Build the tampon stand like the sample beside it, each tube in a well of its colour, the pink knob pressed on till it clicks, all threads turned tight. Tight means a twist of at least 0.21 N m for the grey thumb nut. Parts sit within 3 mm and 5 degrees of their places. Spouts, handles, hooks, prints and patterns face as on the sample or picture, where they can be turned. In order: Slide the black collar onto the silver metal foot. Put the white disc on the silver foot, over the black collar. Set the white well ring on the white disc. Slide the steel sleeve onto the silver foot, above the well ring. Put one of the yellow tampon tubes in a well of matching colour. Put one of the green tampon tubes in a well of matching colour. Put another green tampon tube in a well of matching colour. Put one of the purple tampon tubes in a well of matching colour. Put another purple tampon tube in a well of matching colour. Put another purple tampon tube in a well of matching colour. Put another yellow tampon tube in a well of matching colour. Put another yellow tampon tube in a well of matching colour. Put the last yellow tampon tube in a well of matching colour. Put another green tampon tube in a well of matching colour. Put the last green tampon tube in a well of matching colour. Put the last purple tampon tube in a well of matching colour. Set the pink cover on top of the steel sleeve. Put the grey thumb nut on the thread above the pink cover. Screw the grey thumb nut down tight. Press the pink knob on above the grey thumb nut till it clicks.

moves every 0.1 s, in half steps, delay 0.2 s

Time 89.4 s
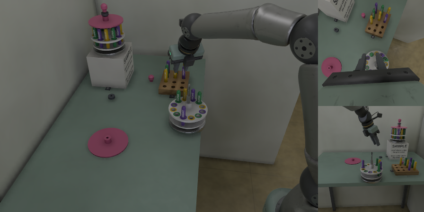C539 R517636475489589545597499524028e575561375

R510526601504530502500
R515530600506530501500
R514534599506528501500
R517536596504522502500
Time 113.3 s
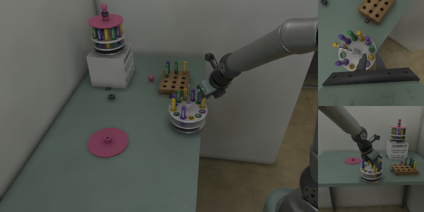C539 R539663464475587543587500550023e588558375

hold
hold
R500496500
R500482500
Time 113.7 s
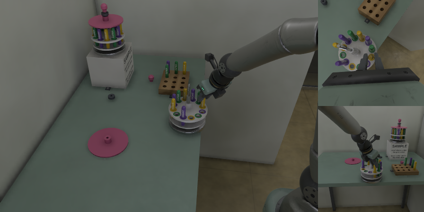C539 R539663464475587543587500550019e588558375

R500464500
R499436508501496502500
R496416521501492502509
R493420546501490502500
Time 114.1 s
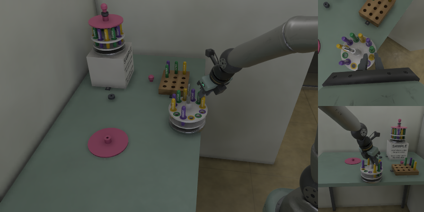C539 R539657464475587543586500550019e590557372

R488440573504488502500
R486468592504488502500
R485486601502490503500
R486502605502490503500
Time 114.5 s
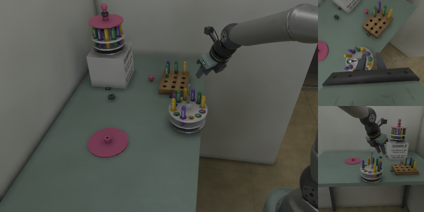C539 R538642476470585543582500557028e591557373

R487510604504488502500e487536591
R486516602505488503500
R486520602505488503500
R484524599504490502500
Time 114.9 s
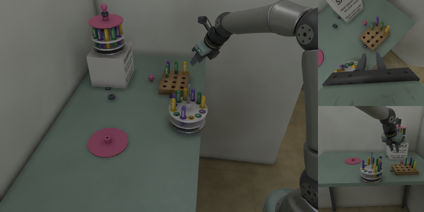C539 R534642499465584542577500564028e586564392

R485526598504490502500
R488532598
R490538597501498502500
R487546591
